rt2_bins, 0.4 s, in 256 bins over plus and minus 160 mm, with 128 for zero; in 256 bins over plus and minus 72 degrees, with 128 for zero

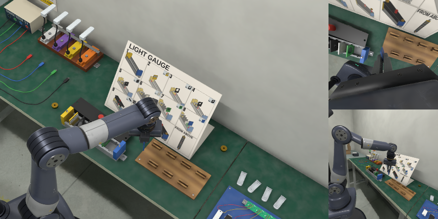R 487 27 130, 7 11 -99, 84 -54 0, 6. Base. Camera -32 -671 1536, 38 45 -81, 84 -54 9

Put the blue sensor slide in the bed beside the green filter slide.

0 93 161 128 128 128 100 254 128 128 128
